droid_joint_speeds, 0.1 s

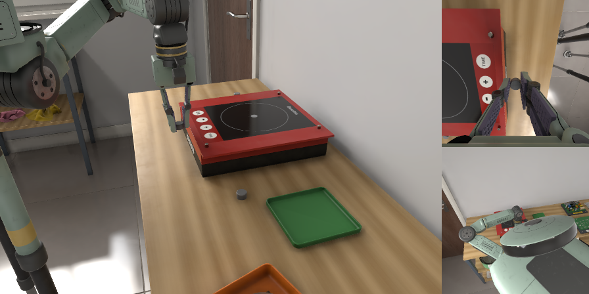R joints -31 108 72 135 65 89 14, 462 -209 98, 0 -1 -100, -87 50 0, 19. Torso joints 610. Base. Camera 15 -794 441, 61 62 -50, 70 -72 -3

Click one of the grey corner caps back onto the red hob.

[-0.50, -0.18, -0.06, -0.18, 0.09, 0.25, 0.65, 0.92, 0.000, 0.000, 0.000, 0.00]
